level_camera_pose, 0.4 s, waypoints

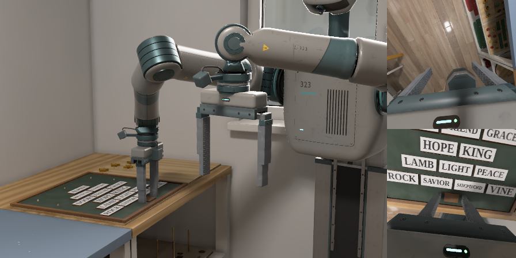R -146 549 1836, 0 100 0, 41 0 91, 66. L 77 300 1153, 0 100 0, -78 0 62, 128. Camera 572, 0 18 98, 100 0 0
R464637709500600500541500591066 L519575538500600500422500562128

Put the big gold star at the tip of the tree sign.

R463634710499600500541500591066
